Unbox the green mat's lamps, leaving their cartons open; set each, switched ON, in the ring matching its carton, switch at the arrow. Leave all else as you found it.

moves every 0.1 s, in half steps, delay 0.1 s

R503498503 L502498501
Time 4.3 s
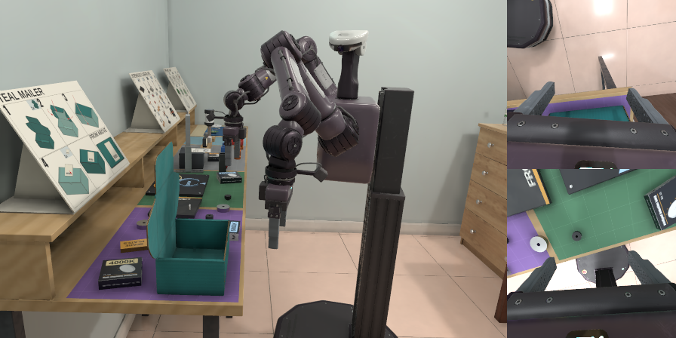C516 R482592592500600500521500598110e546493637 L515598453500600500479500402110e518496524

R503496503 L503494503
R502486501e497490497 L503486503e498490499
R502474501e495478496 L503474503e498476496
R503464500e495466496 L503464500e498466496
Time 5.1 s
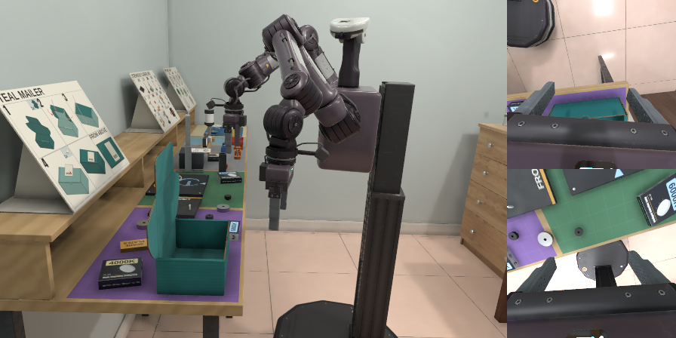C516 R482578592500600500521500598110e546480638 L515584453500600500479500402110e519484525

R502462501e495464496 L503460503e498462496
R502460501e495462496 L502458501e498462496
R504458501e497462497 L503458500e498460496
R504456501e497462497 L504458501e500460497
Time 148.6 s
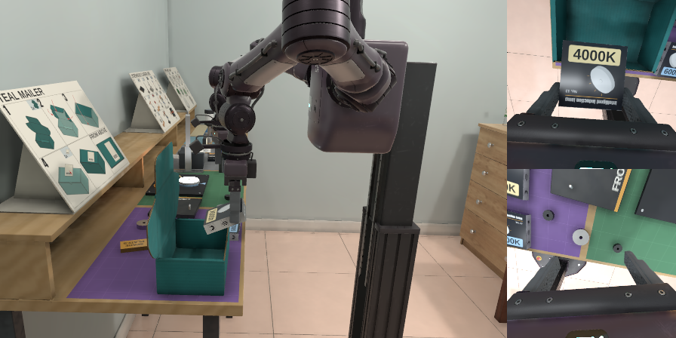C516 R474590564500600500470500595098e508497625 L490586454500600500497500600089e521488393

B500496500
B501497500
B501498500
B500498500
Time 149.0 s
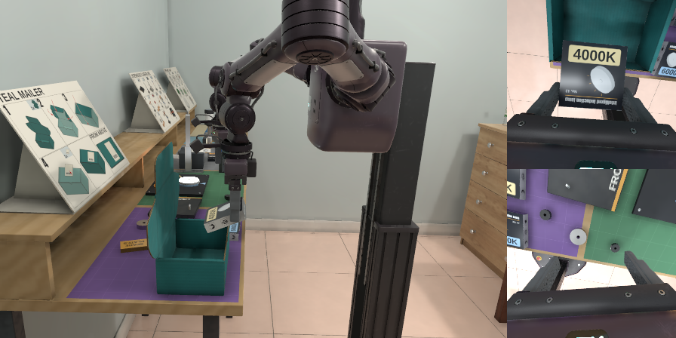C516 R474590566500600500470500595098e508497626 L490585456500600500497500600089e520488395

B500498500
hold
B500499500
hold
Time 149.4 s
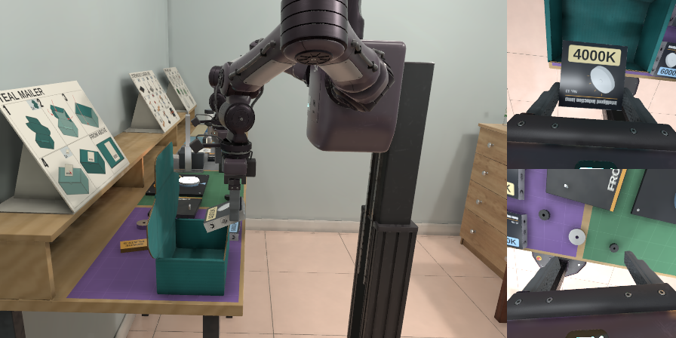C516 R474590566500600500470500595098e508497627 L490586457500600500497500600089e520488395

hold
hold
B500499500
hold
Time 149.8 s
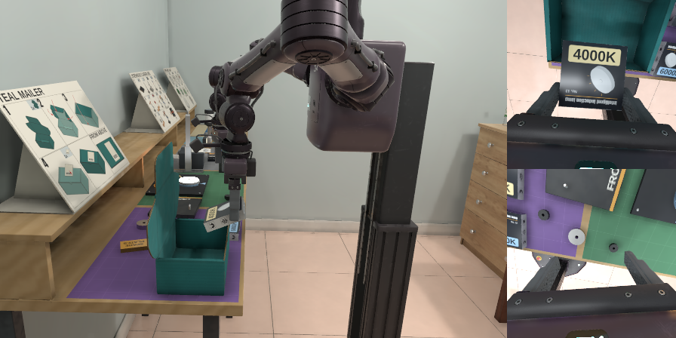C516 R474590566500600500470500595098e508497627 L490586457500600500497500600089e520488396

B500498500
B500498499
B500497500
B500497500
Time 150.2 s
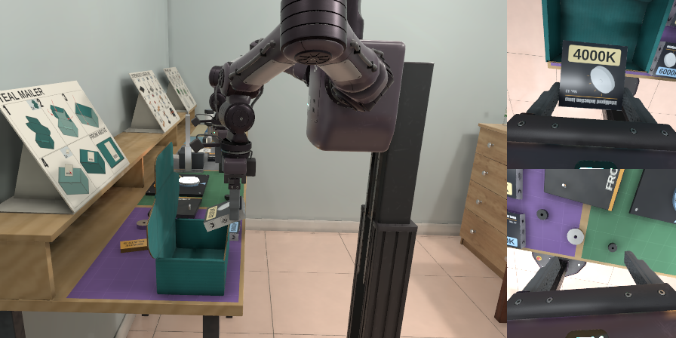C516 R474590568500600500470500595098e508497628 L490586458500600500497500600089e520488397

B500497500
B500497500
B500496500
B500495500
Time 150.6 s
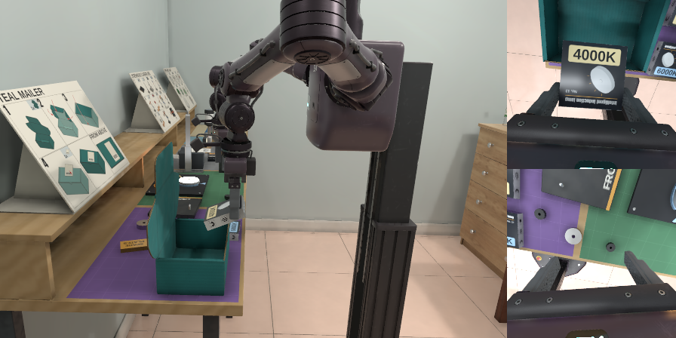C516 R474590569500600500470500595098e508497630 L490586459500600500497500600089e520488398

B500495499
B500496499
B500496500
B500495500
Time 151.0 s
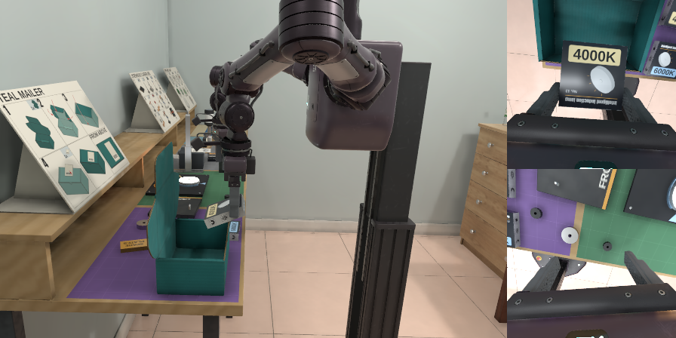C516 R474590571500600500470500595098e508497632 L490586462500600500497500600089e520488400

B500494500
B500495500
B500495500
B500495500
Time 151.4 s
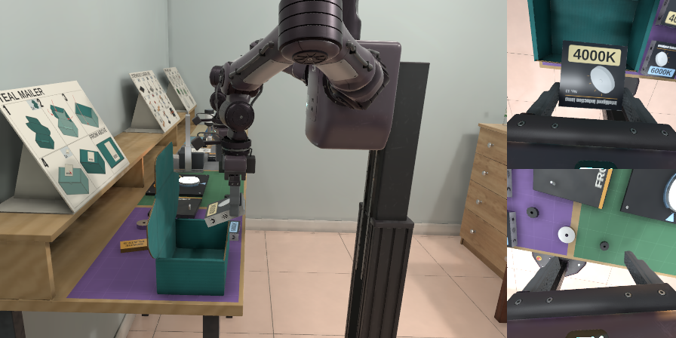C516 R474590574500600500470500595098e508497634 L490586464500600500498500600089e520488403

B500495500
B500495500
B500495499
B500495499
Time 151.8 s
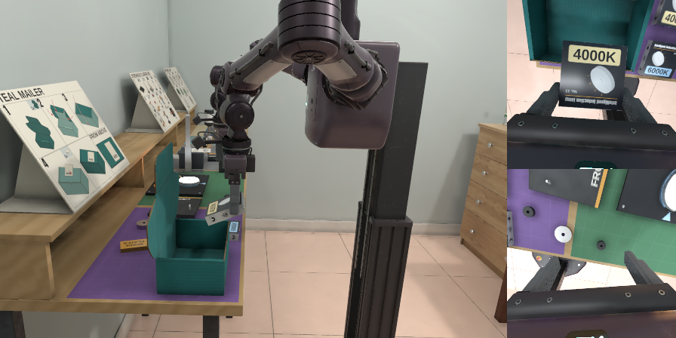C516 R474590576500600500470500596098e508497636 L490586466500600500498500600089e520488405

B500495500
B500495500
B500495500
B500496500
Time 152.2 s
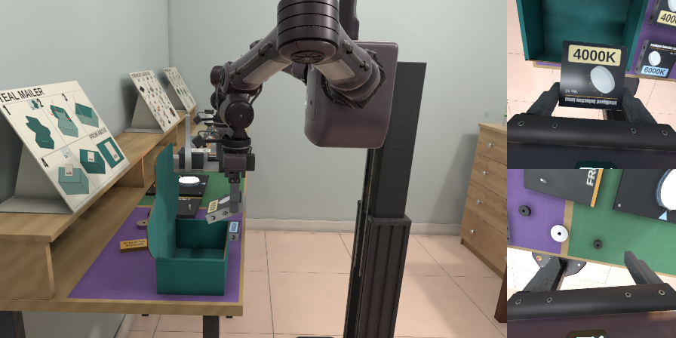C516 R474590578500600500470500596098e508497639 L490586469500600500498500600089e519488407

B500497500
B500497500
B500497500
B500497500
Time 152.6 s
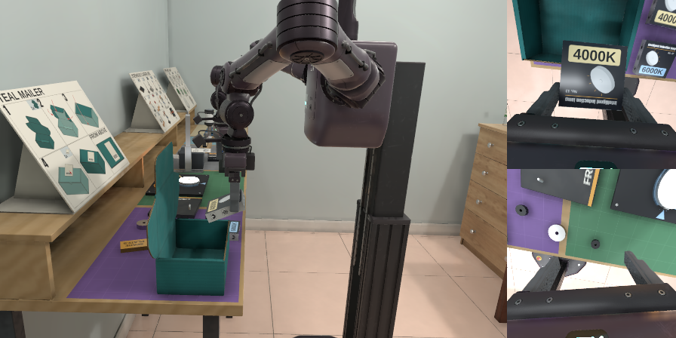C516 R474590580500600500470500596098e508497640 L490586470500600500498500600089e519488409

B500497500
hold
B500499500
hold
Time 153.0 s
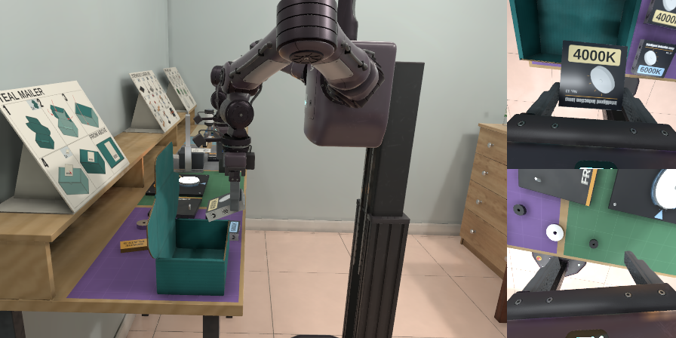C516 R474590581500600500470500596098e508497641 L490585471500600500498500600089e519488410

hold
B500499500
hold
hold
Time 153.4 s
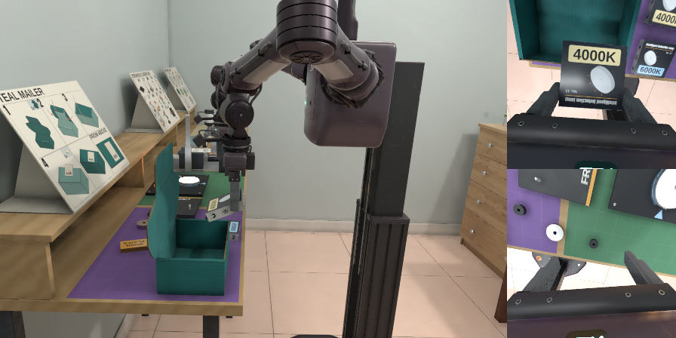C516 R474590581500600500470500596098e508497641 L490586471500600500498500600089e519488410

B500499500
hold
B500498500
B500497499
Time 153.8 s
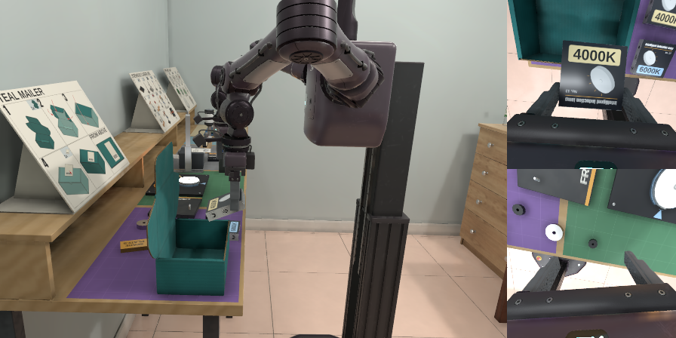C516 R474590581500600500470500596098e508497642 L490586472500600500498500600089e519488410

B500497499
B500497500
B500496500
B500496500
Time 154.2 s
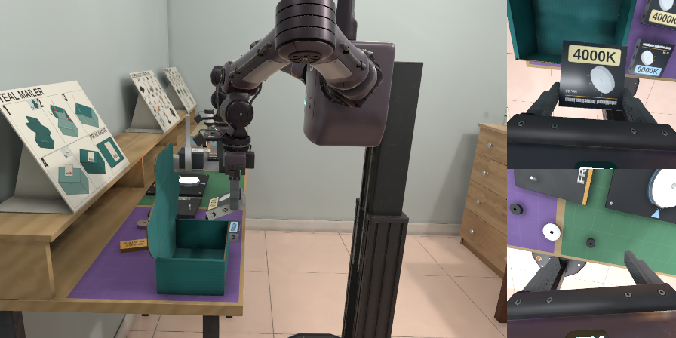C516 R474590583500600500471500596098e508497643 L489586473500600500498500600089e519488412

B500496500
B500496500
B500495500
B500495500
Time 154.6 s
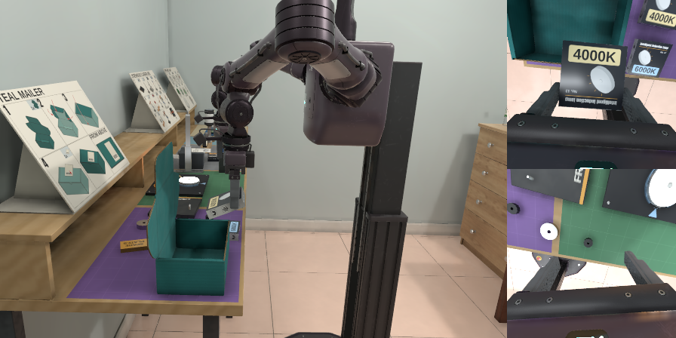C516 R474590585500600500471500596098e508497645 L489586475500600500498500600089e519488414

B500495500
B500495499
B501495499
B501495500
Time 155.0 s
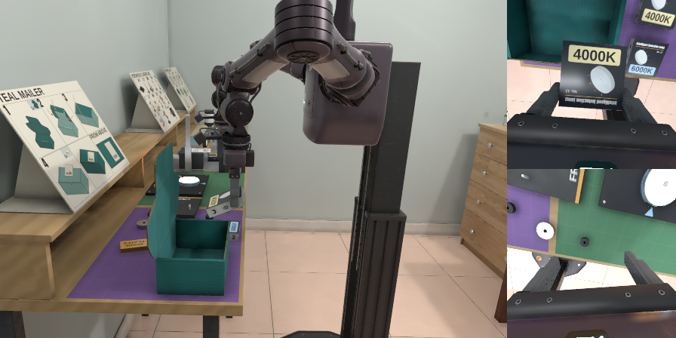C516 R474590587500600500471500596098e508497648 L489586478500600500498500600089e519488416

B500495500
B500495500
B500494500
B500494500
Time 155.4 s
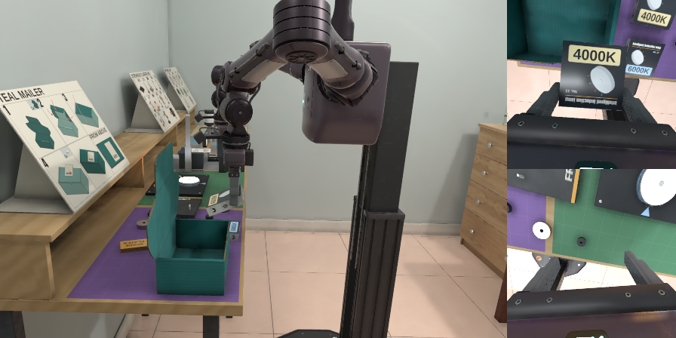C516 R474590590500600500471500596098e508497650 L489586480500600500498500600089e519488419

B500495500
B500496500
B500495500
B500495500
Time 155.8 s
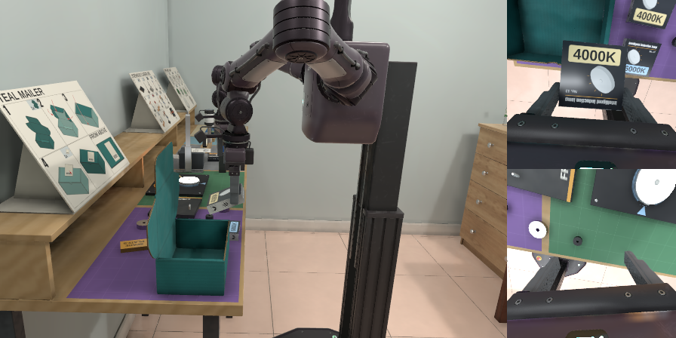C516 R474590592500600500471500596098e508497652 L489586482500600500498500600089e519488421

B500496500
B500496499
B500496499
B500497500
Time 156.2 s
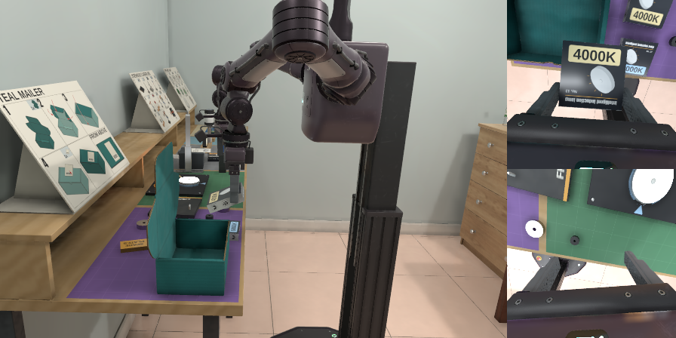C516 R474590594500600500471500596098e508497654 L489586484500600500498500600089e518488423

B500497500
hold
B500498500
hold
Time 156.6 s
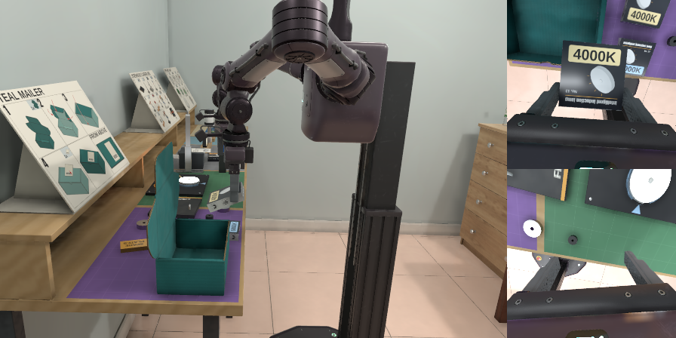C516 R474590595500600500471500596098e508497655 L489586485500600500498500600089e518488424

B500498500
hold
hold
hold
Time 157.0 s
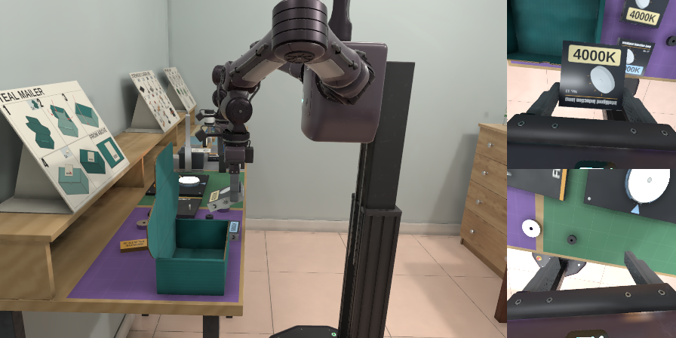C516 R474590596500600500471500596098e508497656 L489586486500600500498500600089e518488424

hold
B500499500
hold
B500498500
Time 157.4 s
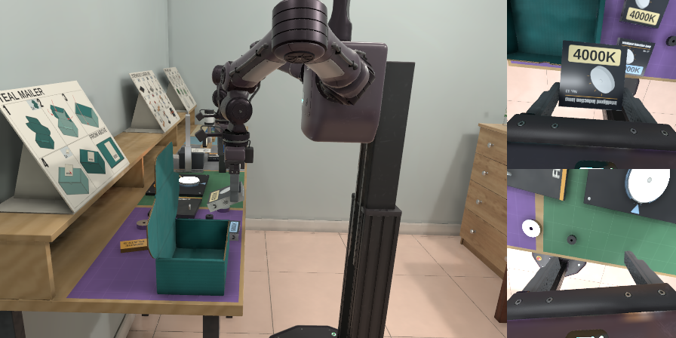C516 R474590596500600500471500596098e508497656 L489586486500600500498500600089e518488425

hold
B500497500
B500497500
B500497500
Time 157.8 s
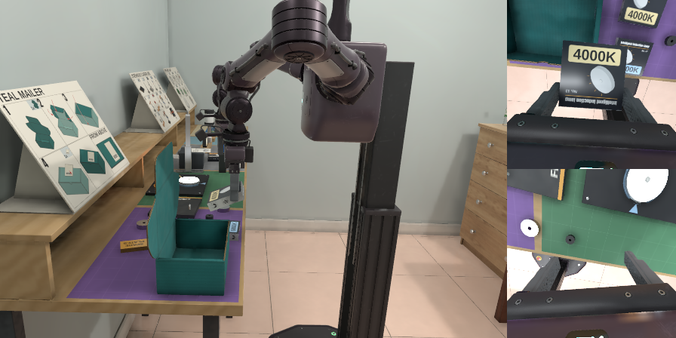C516 R474590597500600500471500596098e508497657 L489586487500600500498500600089e518488426

B500497500
B500496500
B500495500
B500495500
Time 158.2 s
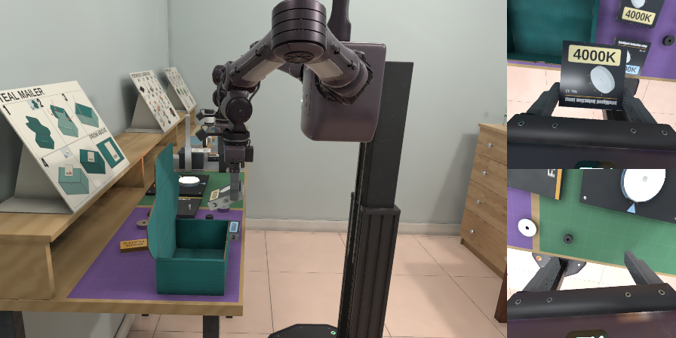C516 R474590598500600500471500596098e508497659 L489586489500600500498500600089e518488427

B500496500
B500496499
B500495499
B500494500
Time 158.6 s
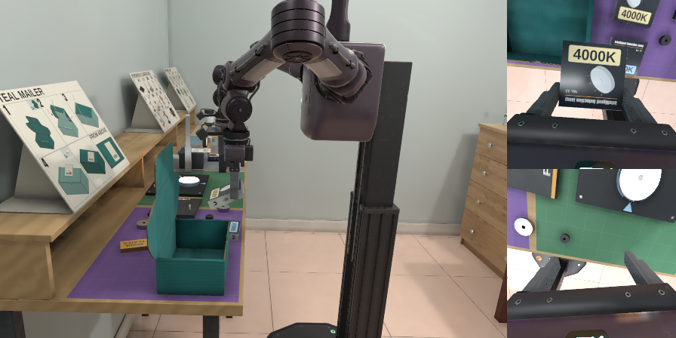C516 R474590601500600500471500596098e508497661 L489586491500600500498500600089e518488430

B500495500
B500495500
B500495500
B500494500
